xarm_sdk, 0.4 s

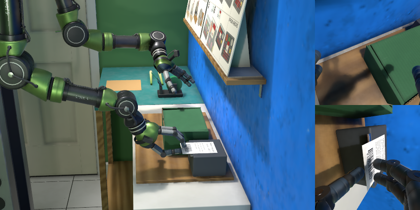R 537 -200 94, 91 0 -42, 42 0 91, 12, tips 0 -13 146, 12 16 147, -12 16 147. L 587 150 181, 60 -44 -67, -55 -83 6, 126, tips 0 75 145, 12 -74 147, -12 -74 146. Base. Camera 395 -1361 724, 6 92 -38, 100 -6 0
right.set_servo_cartesian([537.4, -199.9, 93.8, 114.9, 0.0, 90.2])
right.set_gripper_position(83)
right.move_thumb(0.0, -13.4, 145.8)
right.move_index(11.5, 16.3, 146.6)
right.move_middle(-11.5, 15.7, 146.6)
left.set_servo_cartesian([586.9, 149.8, 181.2, 174.9, -47.6, -29.6])
left.set_gripper_position(850)
left.move_thumb(0.0, 75.3, 145.0)
left.move_index(11.5, -74.1, 146.6)
left.move_middle(-11.5, -74.2, 146.1)
base.move(0.0, 0.0, 0.0)

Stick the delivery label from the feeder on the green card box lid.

right.set_servo_cartesian([546.1, -199.3, 94.1, 115.0, -0.1, 90.1])
right.set_gripper_position(0)
right.move_thumb(0.0, -5.6, 145.8)
right.move_index(11.5, 8.5, 146.6)
right.move_middle(-11.5, 7.9, 146.7)
left.set_servo_cartesian([587.1, 150.0, 181.1, 174.7, -47.6, -29.5])
left.set_gripper_position(849)
left.move_thumb(0.0, 75.1, 144.9)
left.move_index(11.5, -74.0, 146.7)
left.move_middle(-11.5, -74.1, 146.2)
base.move(0.1, 0.0, 0.0)
